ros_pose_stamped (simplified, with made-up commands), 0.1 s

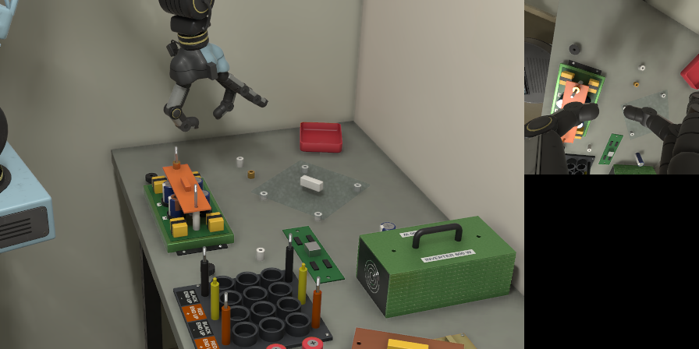R 590 140 163, 15 1 -99, 99 6 15, 37, tips 0 -32 158, 30 124 157, 0 29 160, -30 122 160. Base. Camera -179 -1329 922, 46 75 -47, 86 -52 2
pose: {position: {x: 0.5901, y: 0.1401, z: 0.1629}, orientation: {x: 0.684, y: 0.726, z: 0.056, w: 0.051}}
gripper: {position: 0.0373}
thumb: {thumb_x: 0.0000, thumb_y: -0.0315, thumb_z: 0.1577}
index: {index_x: 0.0303, index_y: 0.1244, index_z: 0.1573}
middle: {middle_x: 0.0000, middle_y: 0.0291, middle_z: 0.1601}
ring: {ring_x: -0.0303, ring_y: 0.1218, ring_z: 0.1596}
base: {forward: 0.0000, left: 0.0000, turn_left: 0.000}

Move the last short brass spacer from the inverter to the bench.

pose: {position: {x: 0.5474, y: 0.1398, z: 0.1787}, orientation: {x: 0.745, y: 0.664, z: 0.047, w: 0.051}}
gripper: {position: 0.0374}
thumb: {thumb_x: 0.0000, thumb_y: -0.0317, thumb_z: 0.1579}
index: {index_x: 0.0303, index_y: 0.1238, index_z: 0.1574}
middle: {middle_x: 0.0000, middle_y: 0.0287, middle_z: 0.1595}
ring: {ring_x: -0.0303, ring_y: 0.1260, ring_z: 0.1554}
base: {forward: -0.0001, left: 0.0000, turn_left: 0.000}
